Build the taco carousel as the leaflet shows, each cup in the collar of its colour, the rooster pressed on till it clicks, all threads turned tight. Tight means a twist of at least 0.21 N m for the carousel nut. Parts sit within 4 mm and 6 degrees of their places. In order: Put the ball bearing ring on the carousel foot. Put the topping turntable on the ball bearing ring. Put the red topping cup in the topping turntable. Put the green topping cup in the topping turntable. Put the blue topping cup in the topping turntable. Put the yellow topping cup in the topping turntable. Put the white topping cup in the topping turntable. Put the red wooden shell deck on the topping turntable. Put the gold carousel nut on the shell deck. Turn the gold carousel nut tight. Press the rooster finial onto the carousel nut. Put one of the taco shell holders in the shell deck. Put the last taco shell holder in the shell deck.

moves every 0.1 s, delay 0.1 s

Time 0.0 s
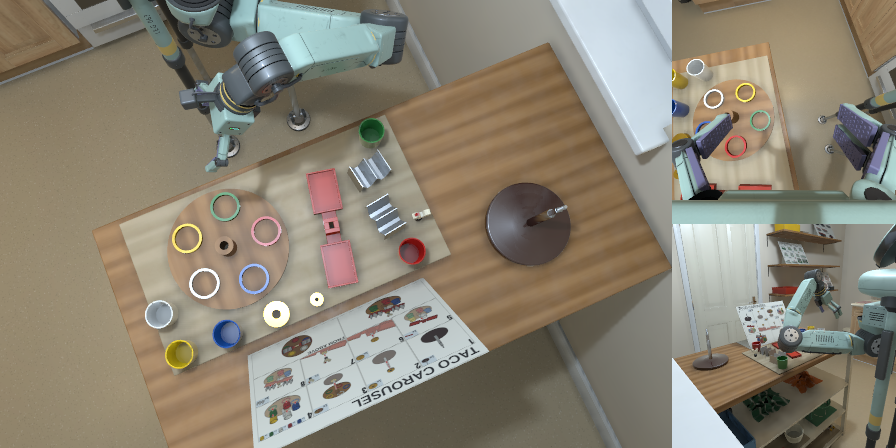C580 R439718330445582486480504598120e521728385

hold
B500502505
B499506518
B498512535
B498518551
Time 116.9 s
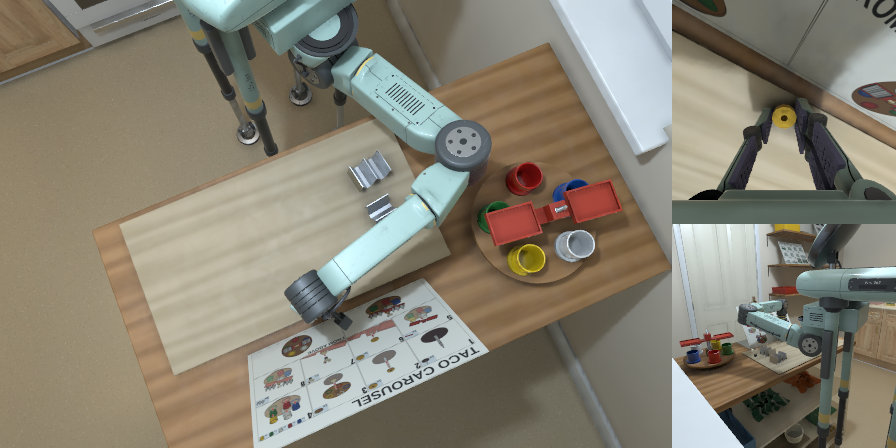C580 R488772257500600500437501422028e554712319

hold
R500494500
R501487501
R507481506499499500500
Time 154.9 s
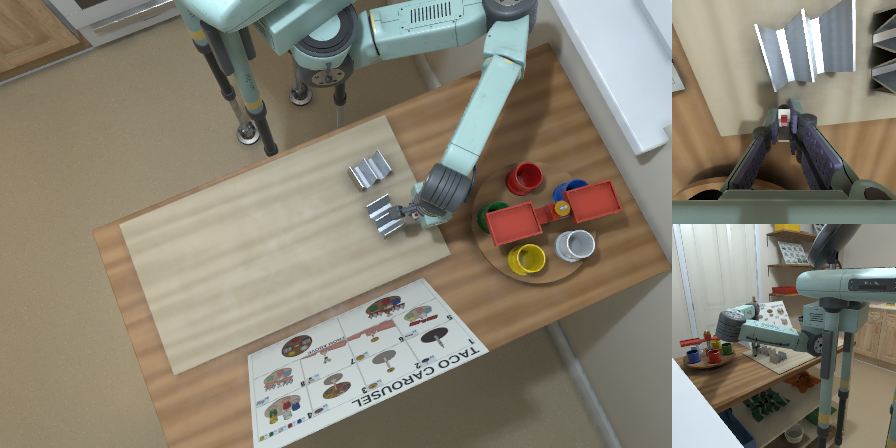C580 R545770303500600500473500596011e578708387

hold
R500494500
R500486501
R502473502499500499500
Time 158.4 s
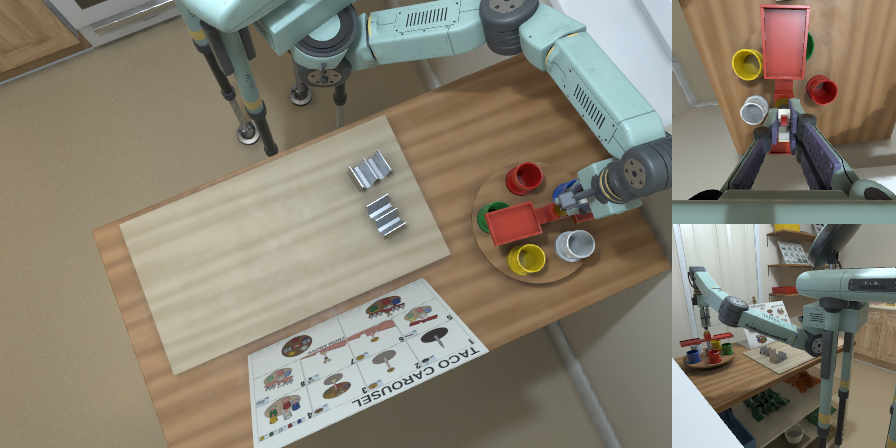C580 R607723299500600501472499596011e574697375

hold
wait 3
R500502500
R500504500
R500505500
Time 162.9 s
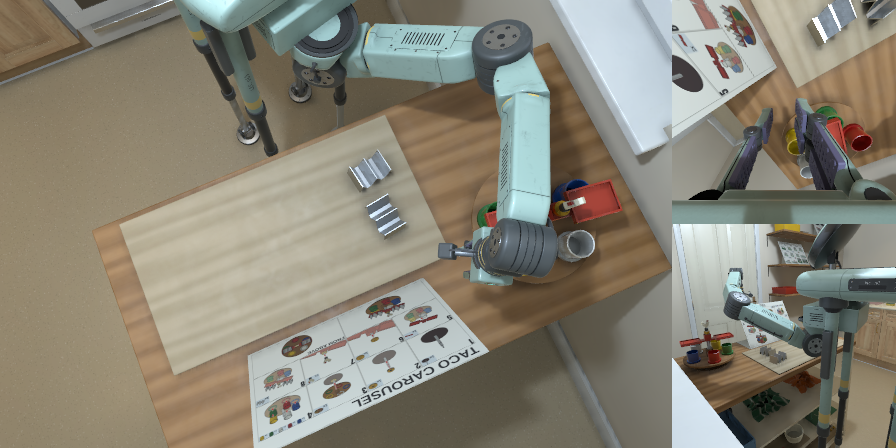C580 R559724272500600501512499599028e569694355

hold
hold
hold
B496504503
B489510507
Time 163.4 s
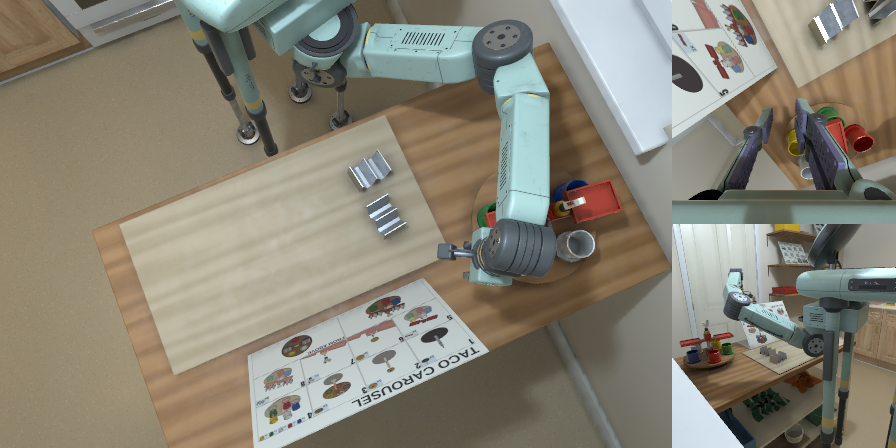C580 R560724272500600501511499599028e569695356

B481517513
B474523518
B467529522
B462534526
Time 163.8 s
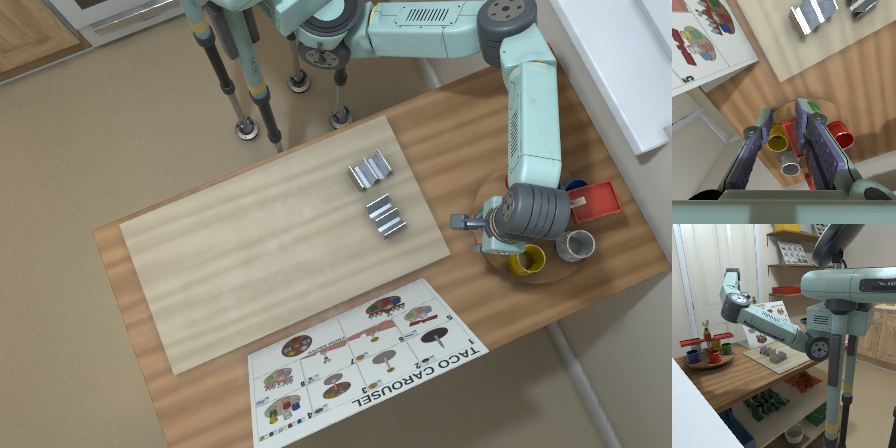C580 R566724287500600501508499600028e572695368

B458537529
B456539530
B454540531
B454541531
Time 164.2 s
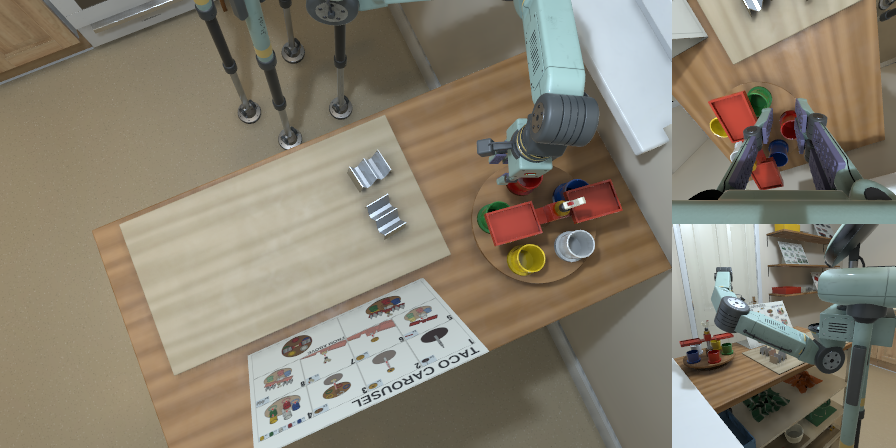C580 R578724321500600501499499600028e577695400

B456539530
B459536528
B464531525
B470527521
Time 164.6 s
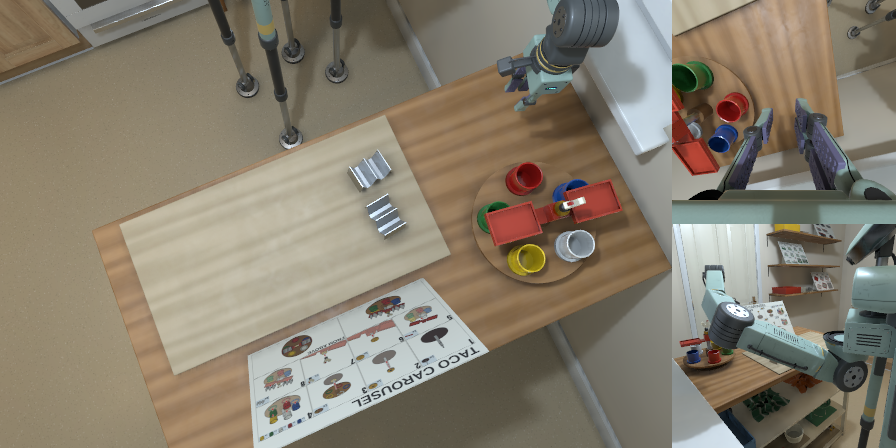C580 R588724356500600501490500600028e579695436

B476521516
B483515512
B491508506
hold
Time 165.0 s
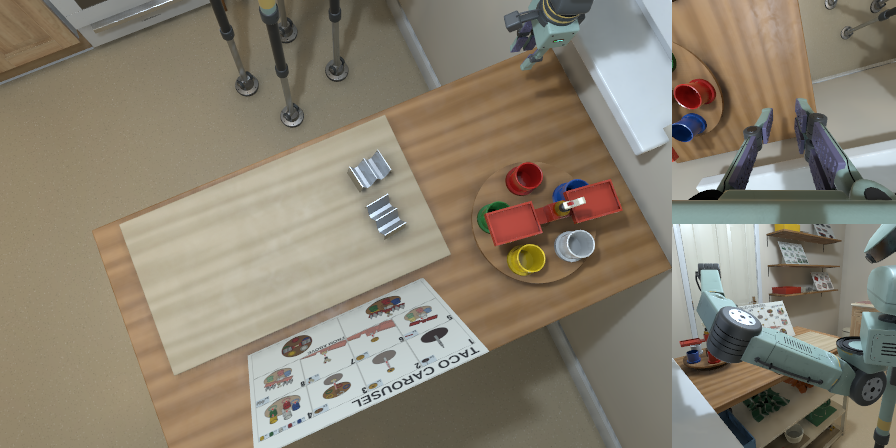C580 R591724375500600500486500599028e579695457

hold
hold
hold
hold
hold
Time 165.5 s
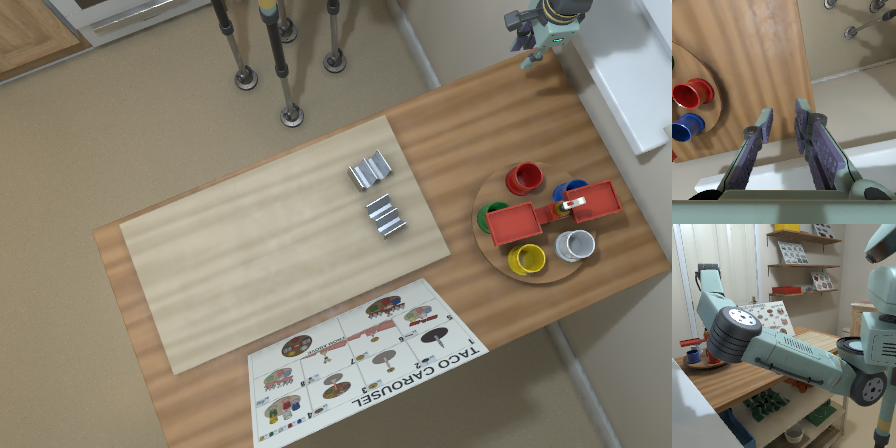C580 R591724374500600501486499599028e579695458

R494500497
R487501494500498500500
R475504488499491499500
R465507483497484498500
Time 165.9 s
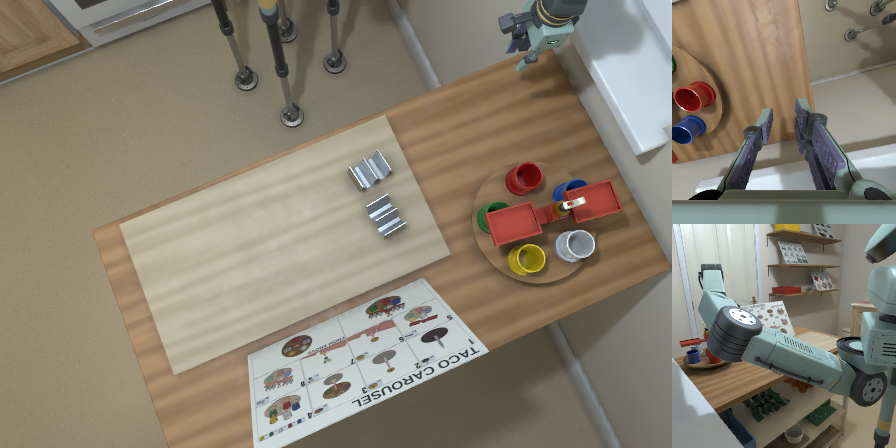C580 R586725372501600500481500598028e579694457

R459509480493476496500e498497497
R457510479489469494540e501502498
R457511479485467493540e505509499
R460510480481468494540e507514497
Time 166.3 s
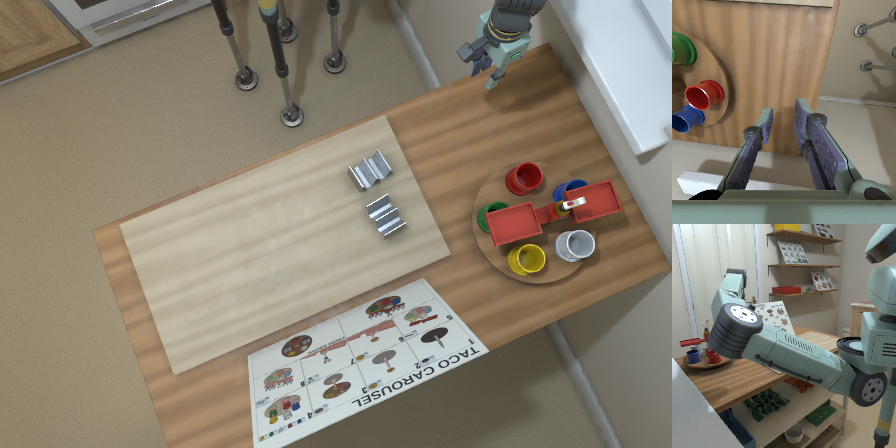C580 R568729363511599488445516582032e579694455

R461510480478469495540e507515496
R463510481476471496540e507517491
R462511480474472498540e504511489
R463512480473473500540e502511483
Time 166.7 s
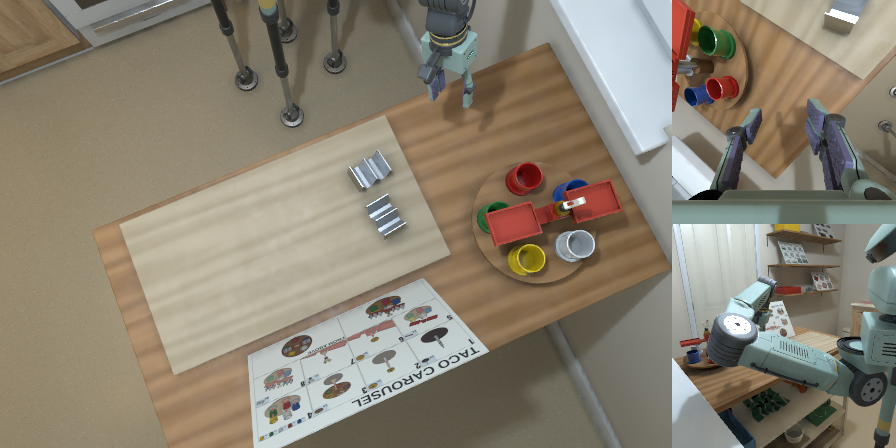C580 R552733355528589464419542542065e581700452

R462513480473474503534e501513475
R462515479473475507500e498511469
R460517478474474512500e494507464
R459519478477474516500
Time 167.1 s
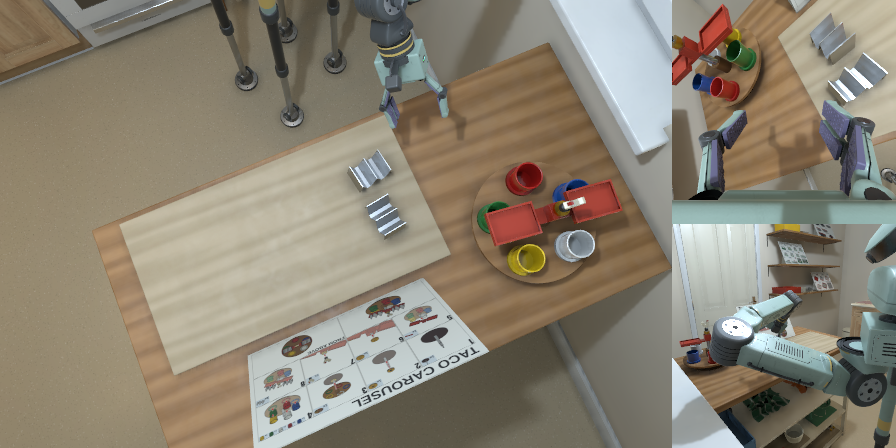C580 R538738347538576447410544498096e581703443

R459523477480474519500
R461527476483475521500
R466531477487479519500
R474531480490485515500e486514467
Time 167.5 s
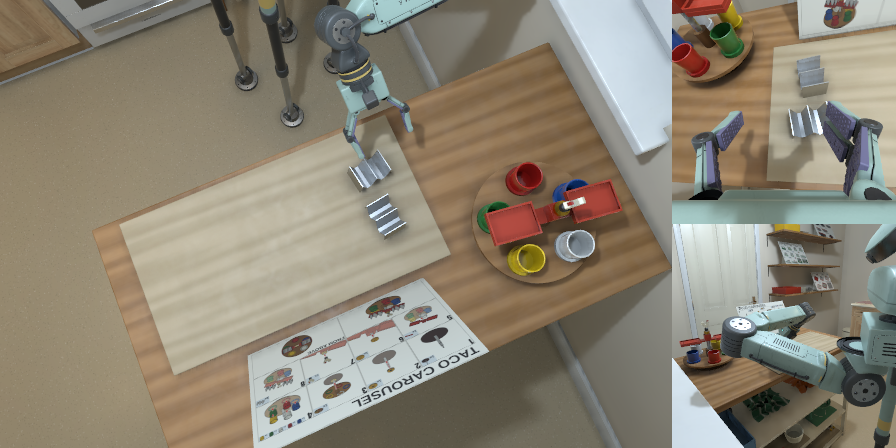C580 R520750336539571441412509453099e573709419

R486525486495492508500e492508482
R494517492498496504500
R499508497
hold
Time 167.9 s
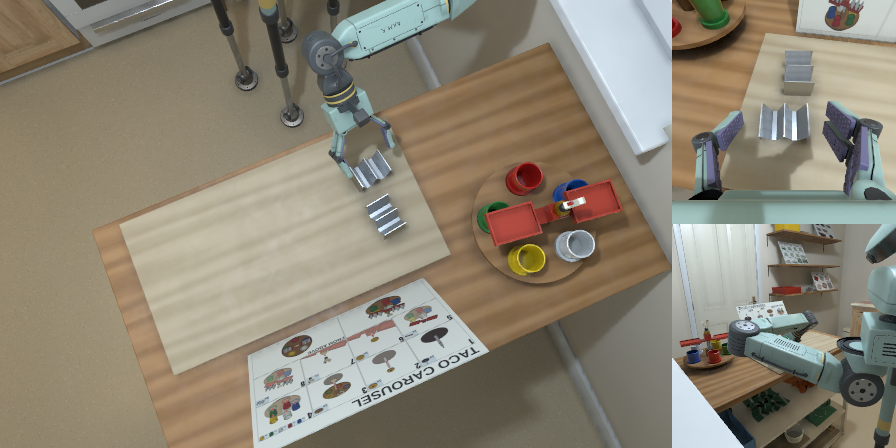C580 R516758332538571441416500446099e571711414

hold
hold
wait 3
R501505499
R502511498
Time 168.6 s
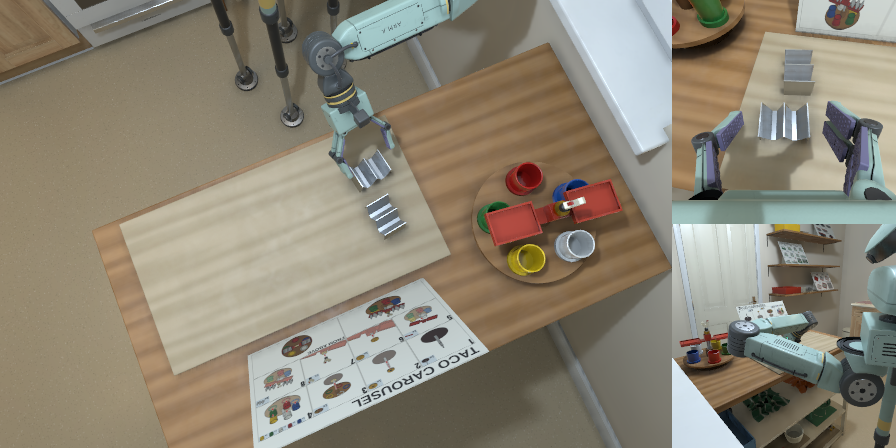C580 R516758332538571441416500446099e571712414

R502519496500501500500
R502523495
R502519496
R502512498499500500472
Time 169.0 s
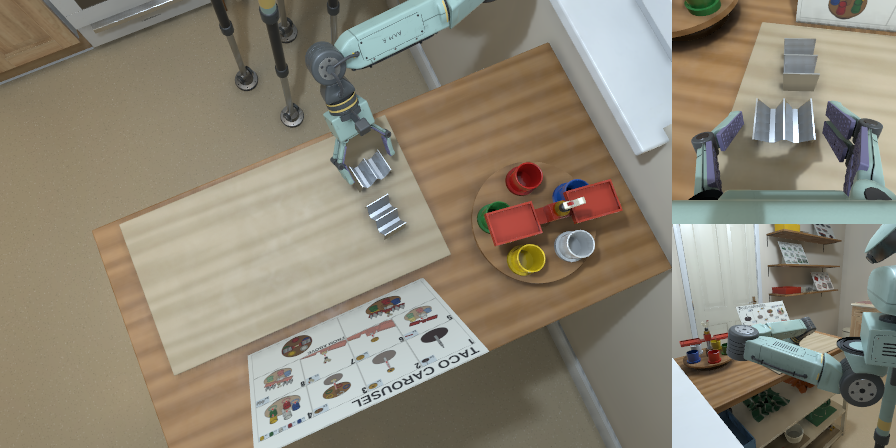C580 R517767330538571440415500447099e571716413

R501505499
R500502500500500500500
R500501500
hold
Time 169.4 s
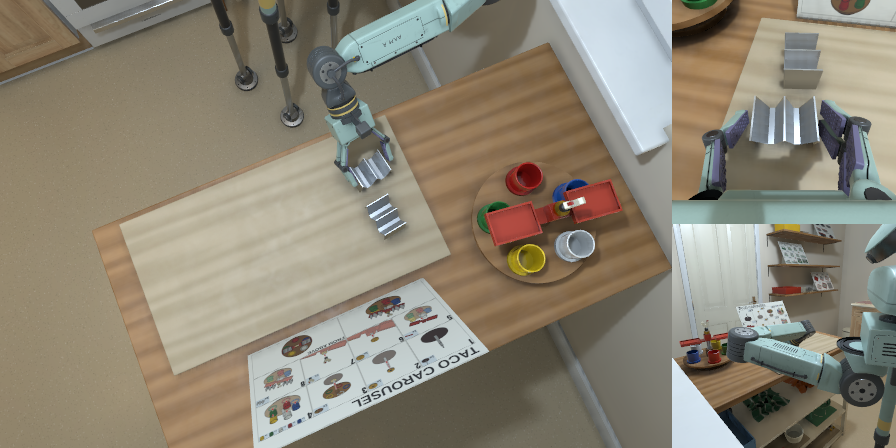C580 R517768330538571440415500447084e572717413

hold
hold
hold
R500495500
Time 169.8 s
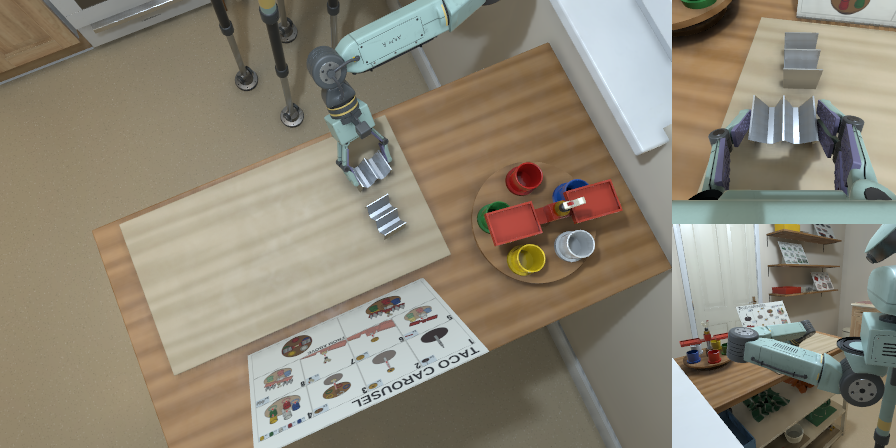C580 R517768330538571440415500447080e572717413

R501488500
R504475498
R507465496500501500500
R515458492500503500500
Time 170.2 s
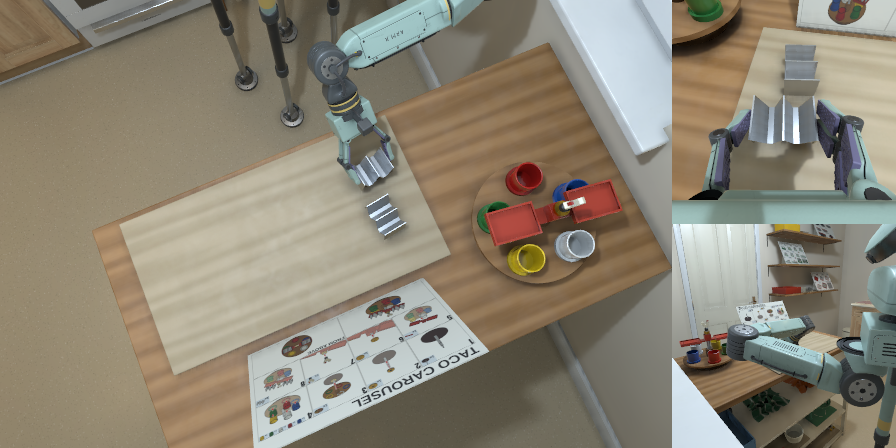C580 R518761330538571440415500447080e572715414

R522455488500504500500
R529456485500505500500
R534460483500505500500
R538466481499505500500
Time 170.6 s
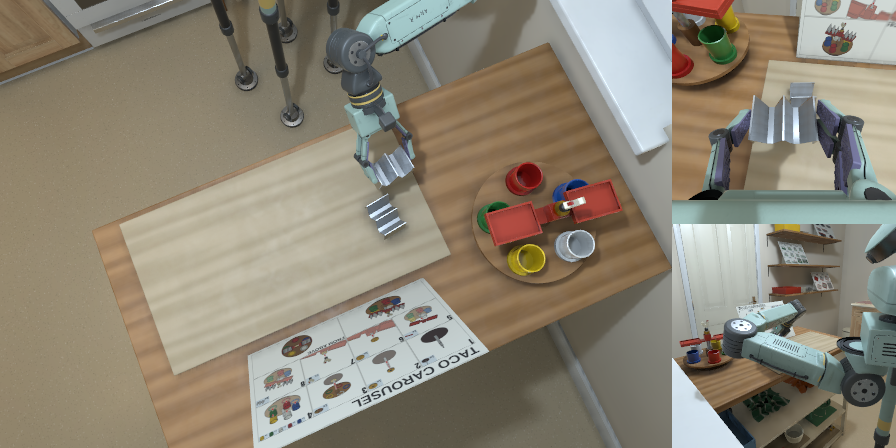C580 R528743325534571438412500452080e574709421

R540469479499505500500
R542472478499506500500
R543475478499506500500
R545480478499505499500
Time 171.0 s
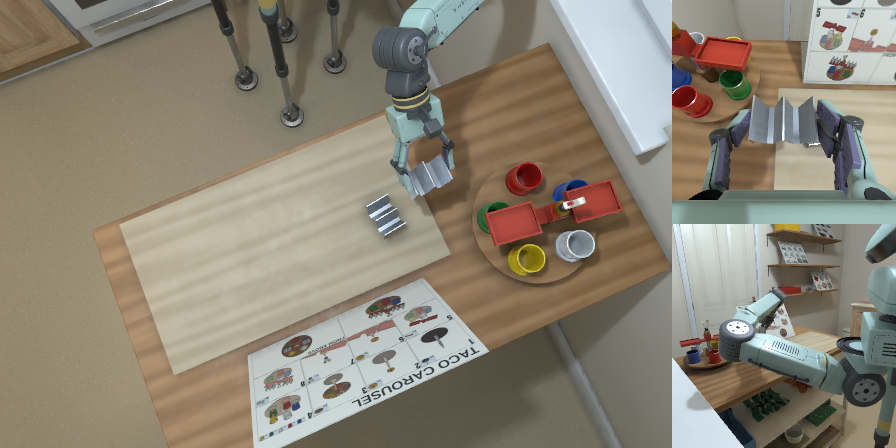C580 R545731316528571436409500460080e577708427

R545482477499505499500
R546485477499505500500
R547488476499505500500
R547494476499505500500
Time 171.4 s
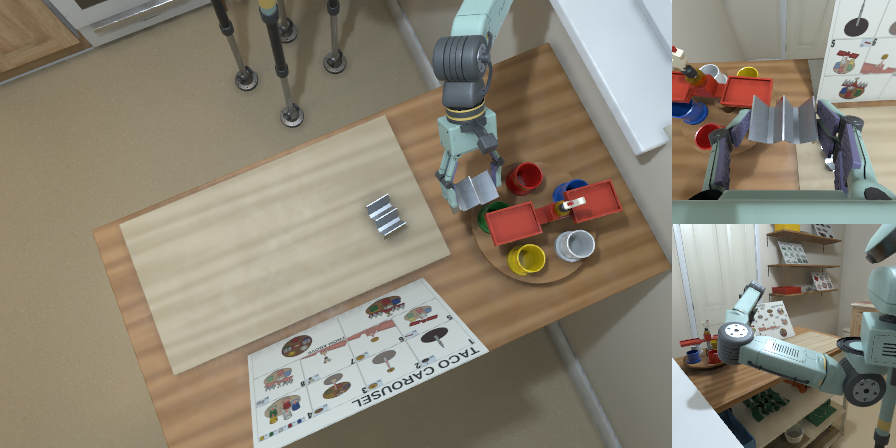C580 R564723306523571434406500466080e578710428

R547500476499505499500
R541509479500504499500
R533515483
R519516490
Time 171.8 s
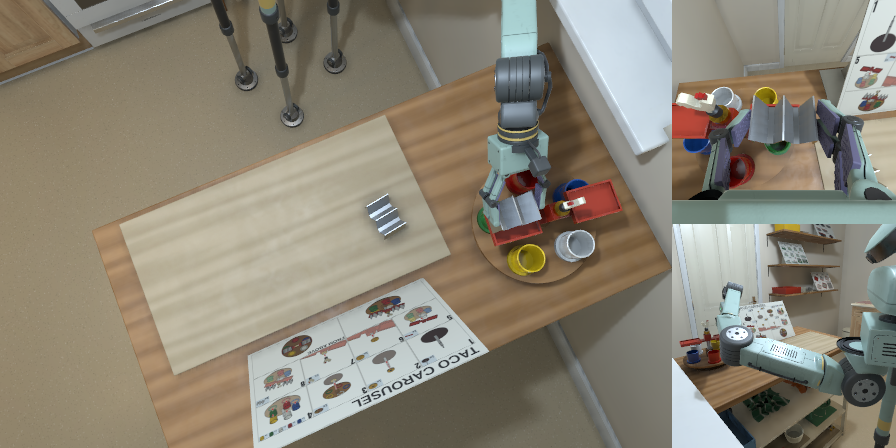C580 R584726296519571432404500473080e577715422

R509514495499500500500
hold
R500503500
hold
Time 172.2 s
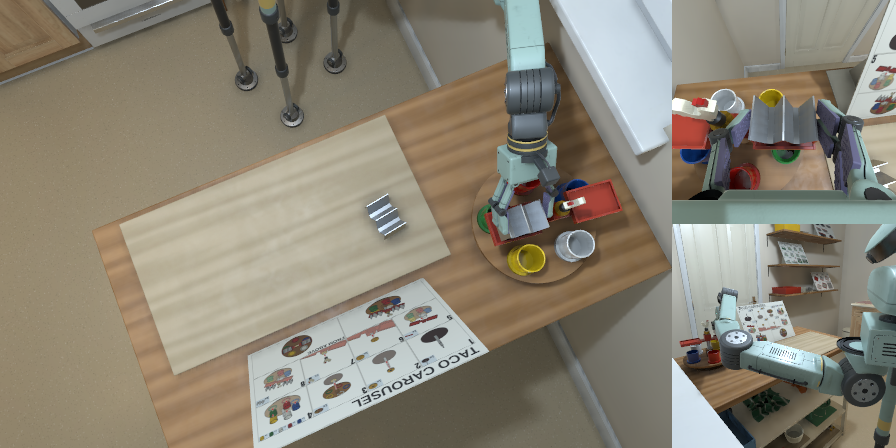C580 R586729295519571432404500473080e577717422

hold
hold
hold
R500500500
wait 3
R500505500
R499509500
R500510500
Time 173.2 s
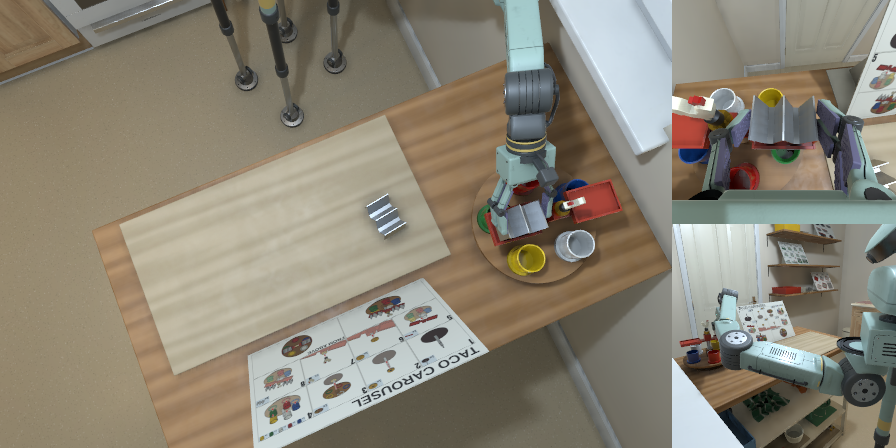C580 R586731295519571432404500473080e577717422

R500507500
R500506500
R499506500
hold
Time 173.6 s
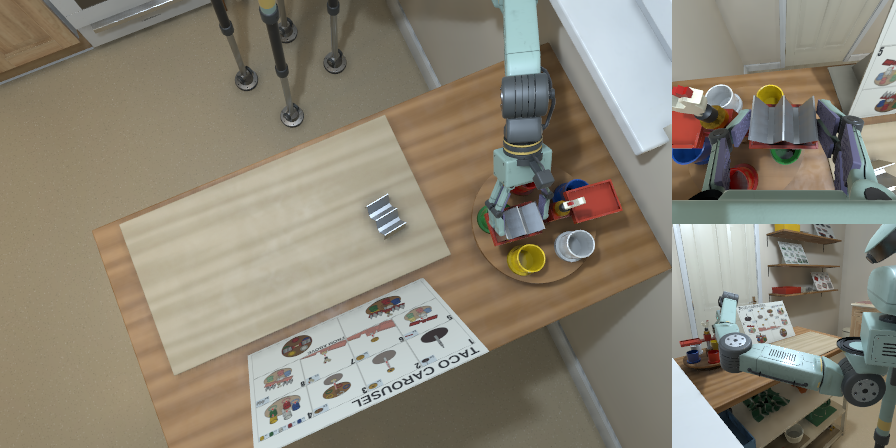C580 R586734295519571432404500473080e578719422

R500501501
hold
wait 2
R500501500500500501510
hold
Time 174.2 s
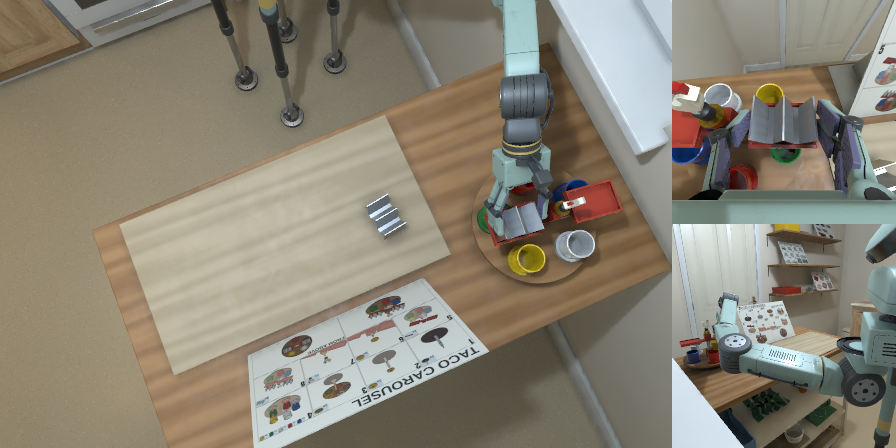C580 R586734295519571432404500473080e578719423

hold
hold
hold
hold
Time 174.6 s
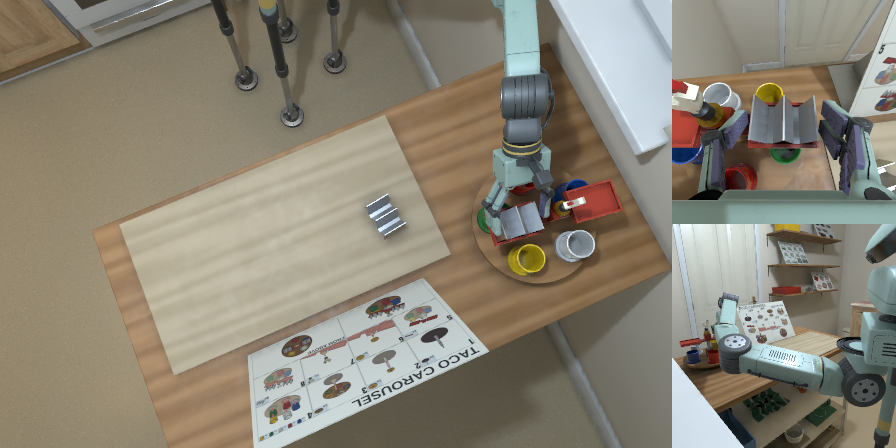C580 R586735295518571432404499473090e578720423

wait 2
R499496503
R498491508
R493485515
R488481519500502500500
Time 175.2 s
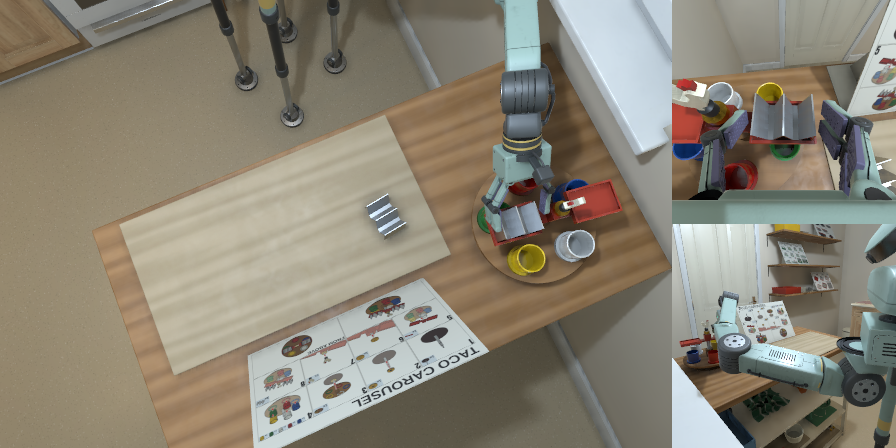C580 R586732297518571432404499473090e579719424

R478481519500508499500
R471485516500514500500
R468490512500518500500
R469494509499519500500
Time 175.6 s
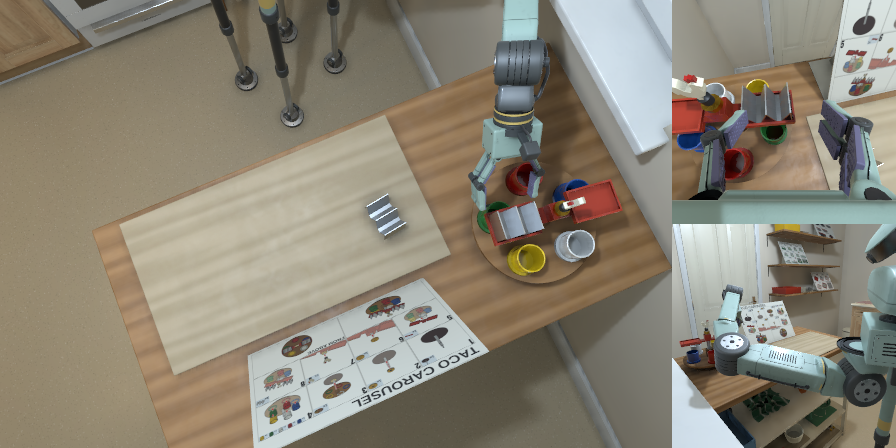C580 R576725305509570429401499486090e581717430

R469499506499519500500
R469502505500518500509
R468505504500519500500
R469508503499519501500e501519494
